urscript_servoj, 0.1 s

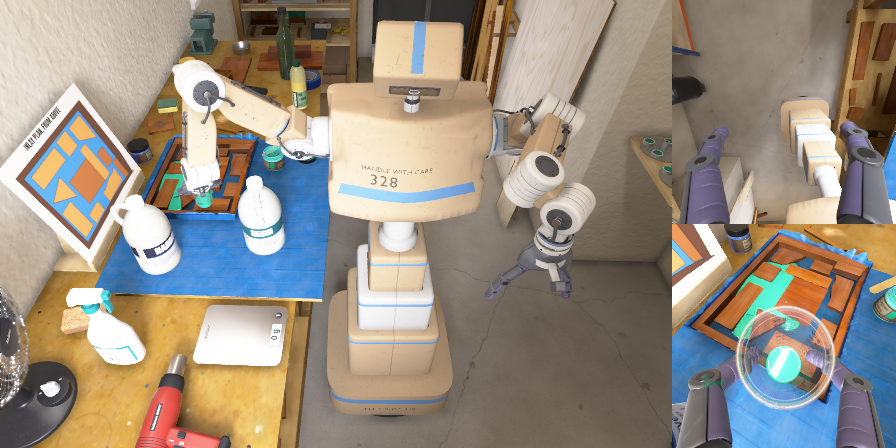R joints -19 143 -51 132 -48 9 0, -23 -603 129, -61 -27 -74, -40 91 0, 52, tips 0 -34 146, 0 34 146. L joints 135 -5 -147 52 -78 70 -140, 471 199 284, 0 0 -100, 0 -100 0, 126, tips 0 75 146, 0 -74 147. Torso joints 533. Base. Camera 1019 -154 1056, -69 -3 -72, -2 100 -3
servoj([-0.3238, 2.4999, -0.8859, 2.3081, -0.8438, 0.1602, -0.0044]) # right
rq_move(150) # right
set_thumb([0.000, -0.034, 0.146]) # right
set_index([0.000, 0.034, 0.146]) # right
servoj([2.3622, -0.0883, -2.5591, 0.9125, -1.3664, 1.2150, -2.4399]) # left
rq_move(0) # left
set_thumb([0.000, 0.075, 0.146]) # left
set_index([0.000, -0.074, 0.147]) # left
set_torso([0.533])
set_base([0.000, 0.000, 0.0000])

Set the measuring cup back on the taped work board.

servoj([-0.3454, 2.4229, -0.6179, 2.1538, -1.0589, 0.4151, 0.1132]) # right
rq_move(180) # right
set_thumb([0.000, -0.025, 0.144]) # right
set_index([0.000, 0.019, 0.144]) # right
servoj([2.3625, -0.0923, -2.5681, 0.9093, -1.3625, 1.2241, -2.4410]) # left
set_base([0.000, 0.000, 0.0001])
